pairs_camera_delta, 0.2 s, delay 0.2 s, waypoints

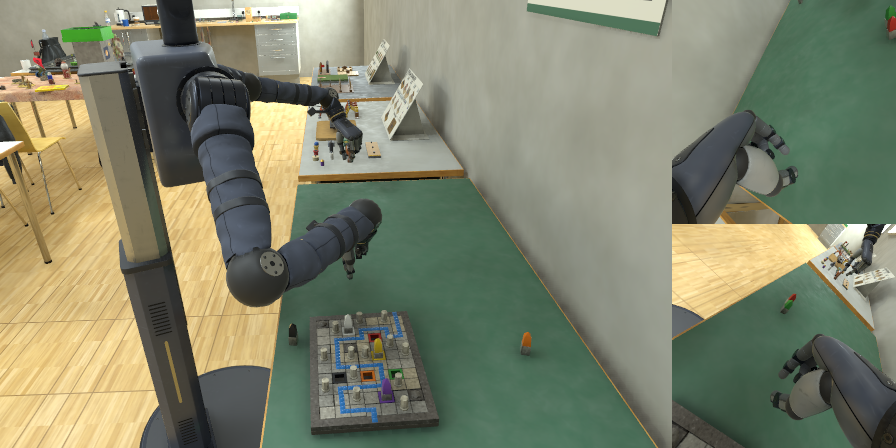R 29 109 1171, 3 88 47, -17 -46 87, 8, tips 14 30 124, 15 64 126, 7 44 74, -10 40 65, -22 39 60. L 43 -238 1750, 3 89 45, -70 -30 65, 8, tips 15 -30 124, 15 -64 126, 6 -43 74, -10 -40 66, -21 -39 60. Base. Camera 732, -3 -89 -46

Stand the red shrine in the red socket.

R: position x=-15 y=-28 z=+54 rotation rx=+0.7 ry=+1.5 rz=+0.7 grip=+1 thumb thumb_x=+0 thumb_y=+0 thumb_z=+0 index index_x=-1 index_y=+1 index_z=+0 middle middle_x=+0 middle_y=+0 middle_z=+0 ring ring_x=+0 ring_y=+0 ring_z=+0 little little_x=+0 little_y=+0 little_z=+0 | L: position x=+0 y=+1 z=+0 rotation rx=+0.2 ry=+0.6 rz=+0.6 thumb thumb_x=+0 thumb_y=+0 thumb_z=+0 index index_x=+0 index_y=+0 index_z=+0 middle middle_x=+0 middle_y=+0 middle_z=+0 ring ring_x=+0 ring_y=+0 ring_z=+0 little little_x=+0 little_y=+0 little_z=+0 | base forward=+0 left=+0 turn_left=+0.0
